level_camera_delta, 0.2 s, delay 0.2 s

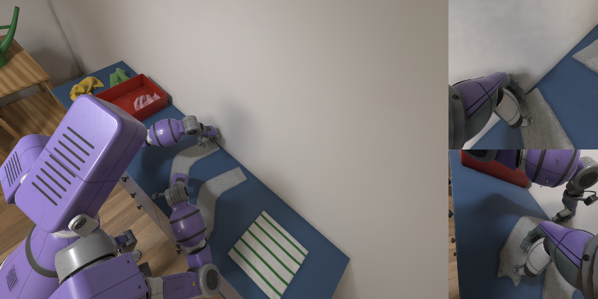R -55 962 386, 0 100 0, 3 0 100, 40, tips 15 20 125, 21 75 125, 4 74 126, -12 75 122. L 76 963 650, 1 100 1, -83 1 -56, 38, tips 15 -19 124, 21 -74 125, 4 -70 125, -13 -72 122. Base. Camera 1000, 14 83 53, 99 -16 0

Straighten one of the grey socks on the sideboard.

R503501501500499500501t500500500i500500500m500500500r500500500 L504499502499501501505t500499500i500500500m500490500r500491500 B500500500
